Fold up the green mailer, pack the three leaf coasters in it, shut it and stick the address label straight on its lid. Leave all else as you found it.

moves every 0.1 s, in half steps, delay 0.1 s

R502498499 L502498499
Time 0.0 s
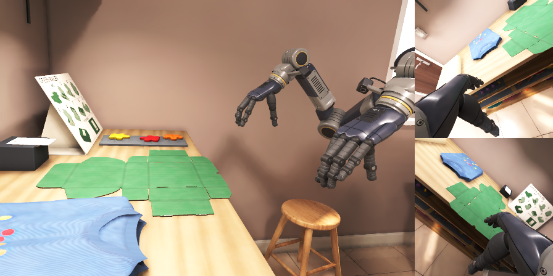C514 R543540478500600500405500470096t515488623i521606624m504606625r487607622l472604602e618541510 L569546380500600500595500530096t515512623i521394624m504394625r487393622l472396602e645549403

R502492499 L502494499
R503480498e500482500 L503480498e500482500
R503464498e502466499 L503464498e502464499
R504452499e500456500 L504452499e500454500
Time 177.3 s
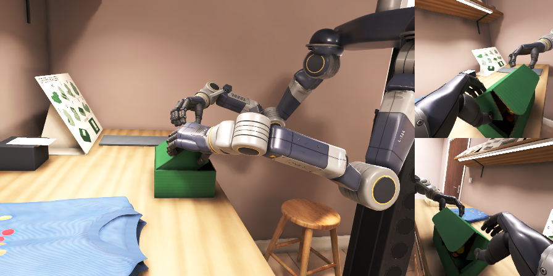C514 R489545482496575434436447444048t515516624i521579625m504580625r487578622l472581610e572549554 L492554429484575564583545468051t515485625i521420626m504420625r488423622l472422609e591556398

R546476474503520525500i500501500e563536471 Lt501501500i500499500
R536488457506522523500
R527494446508524519500
R527498441508526519500 Lt501501500m500501500
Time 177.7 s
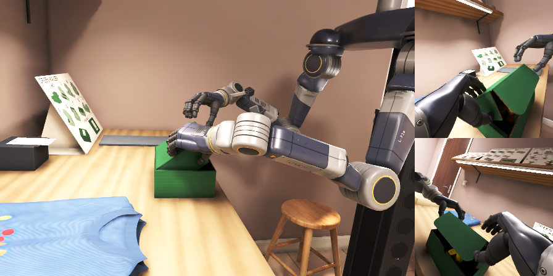C514 R498541474469574441438437453054t515512625i521581626m504582625r487581622l472584609e589560544 L492554429484575564583545468052t515486625i521418626m504419625r487422622l472422609e591556398

R527498441510526520500
R525498442510526520500
R522498449508524519500
R515500469
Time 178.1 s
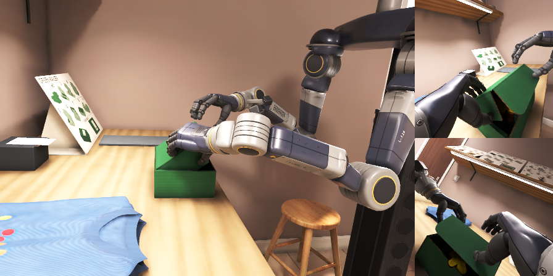C514 R502540463450572452439432460054t515512625i521581626m504582625r487581622l472584609e598564531 L492554429484575564583545468053t515487624i521418626m504419626r487422622l472422609e591556398

R504500492502504503500
hold
hold
hold
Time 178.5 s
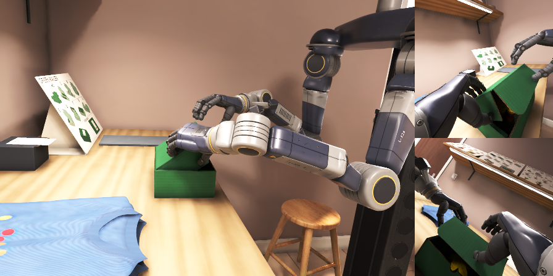C514 R502540460446572455439430462054t515512625i521581626m504582625r487581622l472584609e601565526 L492554429484575564583545468053t515487624i521418626m504419626r487422622l472422609e591556398

hold
R502500503
hold
R504498502
hold
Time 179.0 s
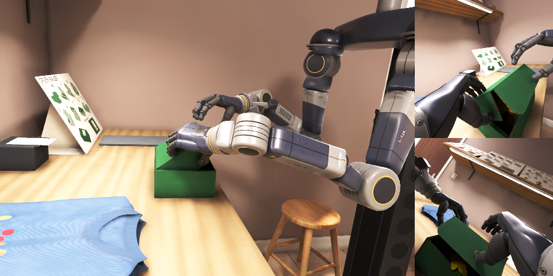C514 R503540461447572455439430461054t515512625i521581626m504582625r487581622l472584609e602565526 L492554429484575564583545468053t515487624i521418626m504419626r487422622l472422609e591556398

hold
R500502500502500499500
R486516495513506493500
R473528490523512488500
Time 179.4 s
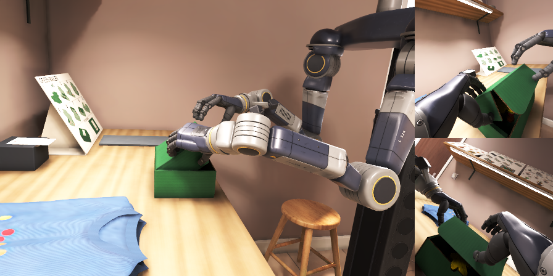C514 R501542460448575459437434460054t515512625i521581626m504582625r487581622l472584609e598564529 L492554429484575564583545468054t514487624i521418626m504419626r487422622l472422609e591556398

R470522490525510480500
R474516492521504475500
R473516493519502472500
R474518492517500473500
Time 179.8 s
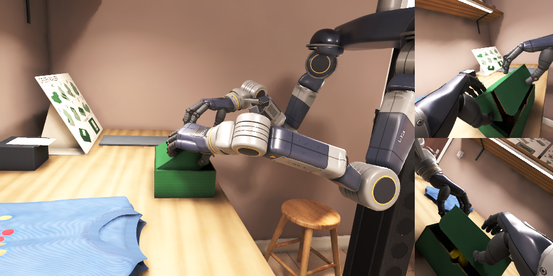C514 R496547459459587474426451454055t516512625i521581626m504582625r487582622l472584609e580560536 L492554429484575564583545468054t514487624i521418626m504419626r487422622l472422609e591556398

R486526495511500485500t499501499
R503536500 L504498495
R513538501502500496500e522512504 L512480472
R516536501506498491500t498501500 L520460446499502498500t501500500m500499500r500496500l500494500
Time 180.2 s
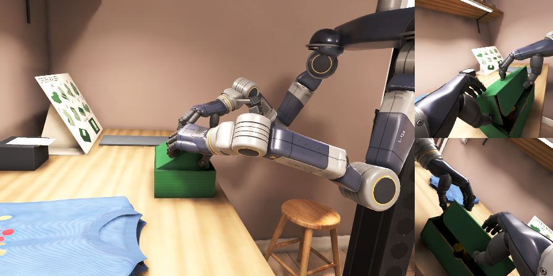C514 R494553458468593480421462451056t516511624i521583625m504582625r487582622l472584609e570556536 L493554428485575564584544468054t515488625i521418626m504420626r487423622l472422609e591556398

R508524497513498481500i500498500 L539458435495502494500
R500510493517500473500t499502500 L556462435493500490500
R496500491519500472500t499503500i500498500m500499500 L565464436490498490500
R499498491520500470500t499504500 L563468440490498490500
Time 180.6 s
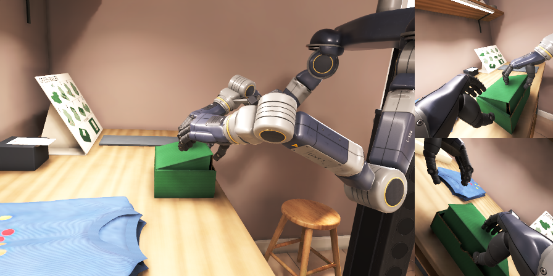C514 R495557458485598491416483448057t515509624i521582625m504582625r487582622l472584609e559550535 L504545412489579560586538466054t515488625i521418626m504419626r487419622l472417609e593555392

R505502494519498469500t499505500 L540480463493500493500
R514508495519498469500
R523512498516498474500t500505500i501497500
R530512503513498481500t500502500
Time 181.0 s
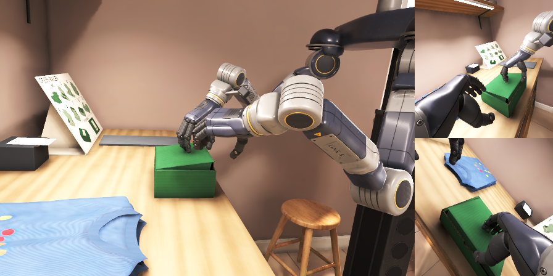C514 R498558457505600503415506447054t514513624i521583625m504581625r487582622l472584609e550543531 L509542407491582557587534465054t515488625i521418626m504419626r487419622l472417609e593554390

R532514507507500490500t501499500
R528516504502500496500t501498500
R518512504
hold
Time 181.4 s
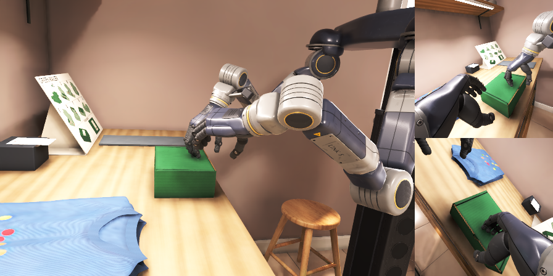C514 R504561458512599507416513447053t515513624i521581625m504581625r487582622l472584609e550543530 L509542407491582557587534465054t515488625i521418626m504419626r487419622l472417609e593554390

R501502502
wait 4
L502498503
Ri500500501m500501500
hold
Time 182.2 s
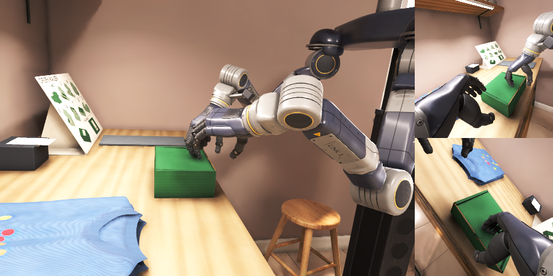C514 R504561458512599507416514447053t515513624i521580625m504581625r487582622l472584609e550543530 L509542407491582557587534465054t515488625i521418626m504419626r487419622l472417609e593554390

hold
R495468511500502503500t500505500i500494499m500492500r500495500l500493500e485484506
R486436525497502507500m500489500l500490500e478474514
R469440542493506517500t500505500i500494499m500495500r500495500e494488526 L501498502
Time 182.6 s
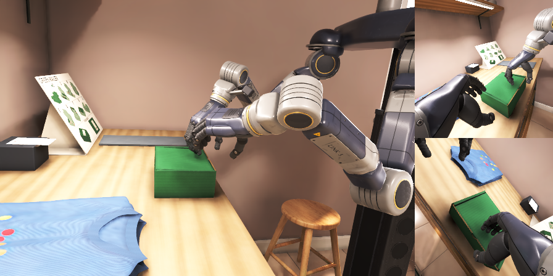C514 R503556460510599506415512448047t515515624i521577626m504577625r487579622l472580610e549542531 L509542407491582557587534465054t515488625i521418626m504419626r487419622l472417609e593554390

R453462558490508527500t500504500i500496500m500496500r500495500
R447472566488510531500t500504500r500495500
R447474566488510531500t500504500i500498500
R447476566488510531500t500501500
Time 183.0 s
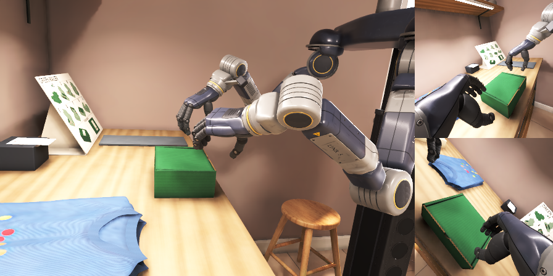C514 R490547474487599498412488454036t515521624i521572625m504571625r487572622l472574609e554544541 L509542407491582557587534465054t515488625i521418626m504419626r487419622l472417609e593554390

R445478564489510533500t500508499i500495500m500498500
R446480562489510533500t500503500i500499500m500499500e542520524
R446484559488510531500t500509498i500496499m500498499
R445490557488510531500t500497500i500502500m500501500
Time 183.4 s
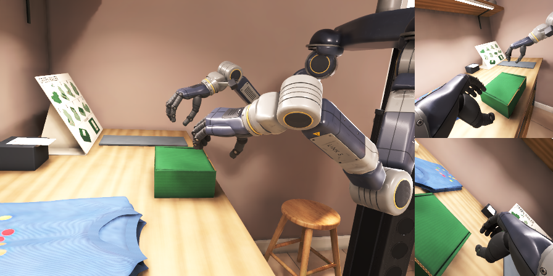C514 R478542486466594492414466462029t515525624i521569625m504570625r487572622l472574609e562548545 L509542407491582557587534465054t515488625i521418626m504419626r487419622l472417609e593554390

R443494554488510531500
R439500549489510533500t500495501
R441506545489510533500
R440510543486512532500
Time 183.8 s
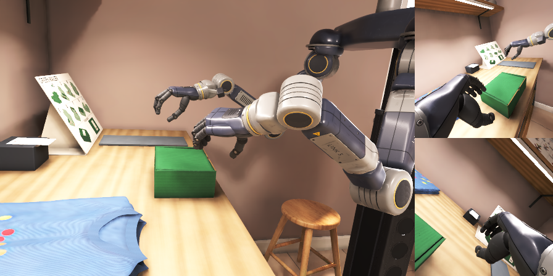C514 R464542497444582487423443472032t515523624i521570625m504571625r487572622l472574609e570553545 L509542407491582557587534465054t515488625i521418626m504419626r487419622l472417609e593554390

R439512542486510532500
R439512542489510533500
R440512543489510533500
R441512541487510534500
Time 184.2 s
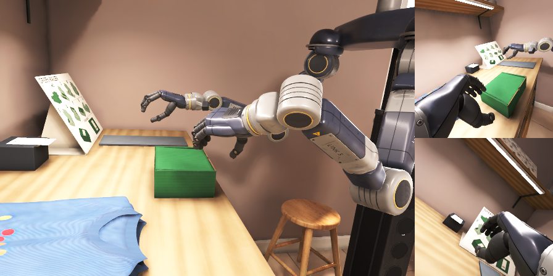C514 R447544508424563485439422485033t515523624i521570625m504571625r487572622l472574609e573555543 L509542407491582557587534465054t515488625i521418626m504419626r487419622l472417609e593554390

R444512538488510531500
R468508521493506517500
R492500506497502507500
R501494502
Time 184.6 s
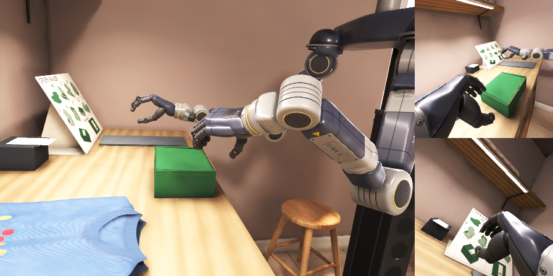C514 R438546513415551486450414492033t515523624i521570625m504571625r487572622l472574609e570555540 L509542407491582557587534465054t515488625i521418626m504419626r487419622l472417609e593554390

hold
B501500501
B508500506
B521500514
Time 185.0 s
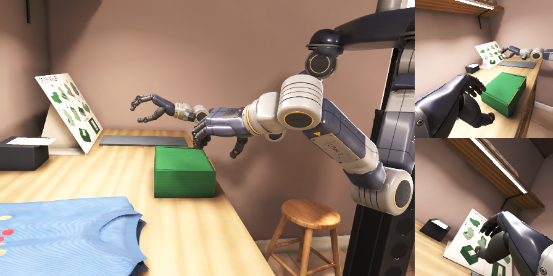C514 R438545512415550485451413492033t515523624i521570625m504571625r487572622l472574609e568555539 L509542406491582557587534465054t515488625i521418626m504419626r487419622l472417609e592554390

B533501522
L492506496502500499500 B538502526
L495504496 B536501524
B527501518
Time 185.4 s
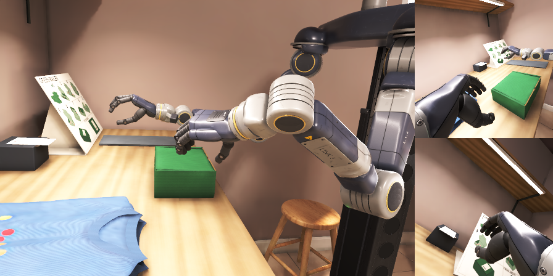C514 R418547493416551479451414488033t515523624i521570625m504571625r487572622l472574609e548555531 L497543393487581557590534472054t515488625i521418626m504419626r487419622l472417609e583554384

B513500509
B508497507
B516492513
B529486521
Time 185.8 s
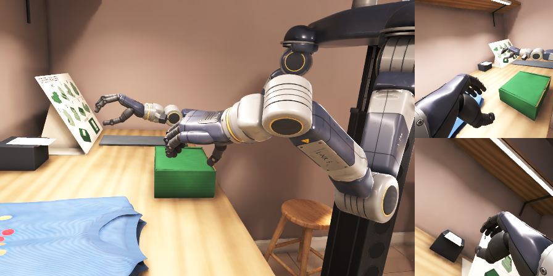C514 R414544487416549476453413487033t515523624i521570625m504571625r487572622l472574609e540555528 L496541390484581556590535475054t515488625i521418626m504419626r487419622l472417609e580555382

B537483525
B537484525
B528488519
B514493510
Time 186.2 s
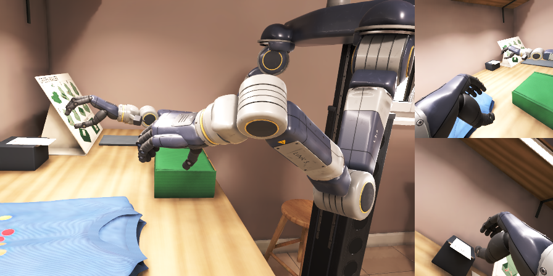C514 R394547475419551471452414483033t515523624i521570625m504571625r487572622l472574609e523555526 L482543384482581555592533481054t515488625i521418626m504419626r487419622l472417609e571554382

hold
hold
hold
hold
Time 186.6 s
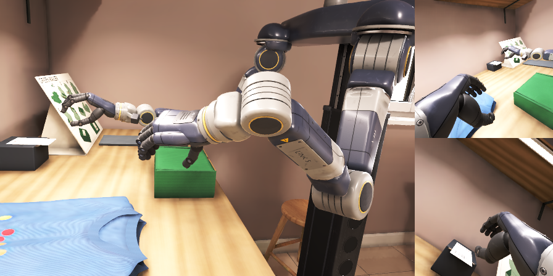C514 R395544474419550470453413483033t515523624i521570625m504571625r487572622l472574609e519555525 L484542383480581555592535482054t515488625i521418626m504419626r487419622l472417609e569555382

hold
hold
hold
hold
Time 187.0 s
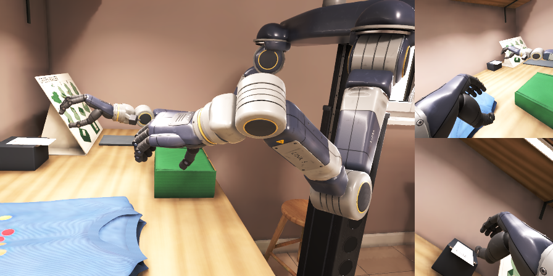C514 R394546474419550470453413483033t515523624i521570625m504571625r487572622l472574609e518555525 L483542383481581555592534482054t515488625i521418626m504419626r487419622l472417609e569554382

hold
R492532496
R483564493
R479574491
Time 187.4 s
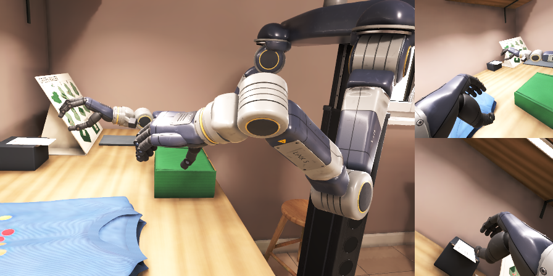C514 R392553473419550470453414483033t515523624i521570625m504571625r487572622l472574609e517554523 L483542383481581555592534482054t515488625i521418626m504419626r487419622l472417609e569554382

R477566492
R473546490
R467524489
R466510487
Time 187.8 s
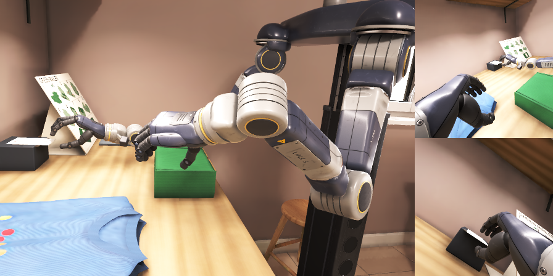C514 R386563471419550470453413483033t515523624i521570625m504571625r487572622l472574609e512552520 L483542383481581555592534482054t515488625i521418626m504419626r487419622l472417609e569554382

R469504488
R481500494
hold
R503498500
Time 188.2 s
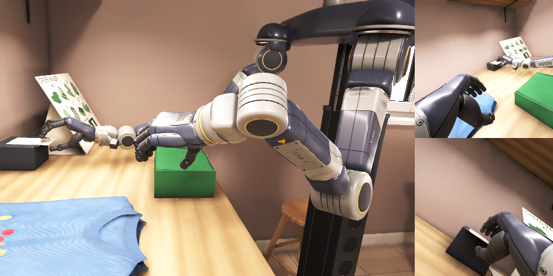C514 R380564469419550470453413483033t515523624i521570625m504571625r487572622l472574609e505547516 L483542383481581555592534482054t515488625i521418626m504419626r487419622l472417609e569554382

hold
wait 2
Rt500504500i500496500m500496500r500495500l500495500
hold
Rt500504500i500496500m500496500r500495500l500495500
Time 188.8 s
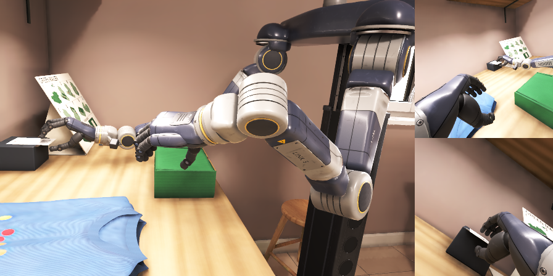C514 R381564469419550470453413483029t515525624i521569625m504569625r487569622l472571610e505547516 L483542383481581555592534482054t515488625i521418626m504419626r487419622l472417609e569554382

Rt500503500i500496500m500496500r500495500l500495500
Rt500503500i500496500m500496500r500495500l500494500
Rt500503500i500496500m500495500r500495500l500494500
Rt500504500i500496500m500495500r500495500l500494500
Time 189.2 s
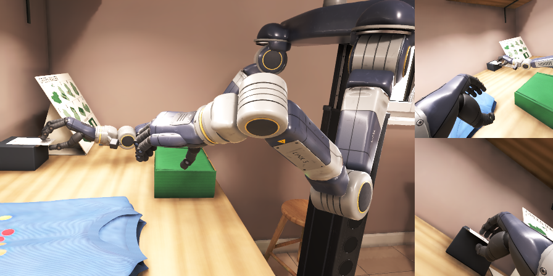C514 R381564469419550470453413483020t515528624i521563625m504564625r487563622l472564610e505547516 L483542383481581555592534482054t515488625i521418626m504419626r487419622l472417609e569554382

Ri500496500m500495500r500495500l500494500
Rt500504500i500496500m500495500r500495500l501494500
Rt499504500i500495500m500495500r500495500l501494500
Rt499504500i500495500m500495500r500495500l500495500
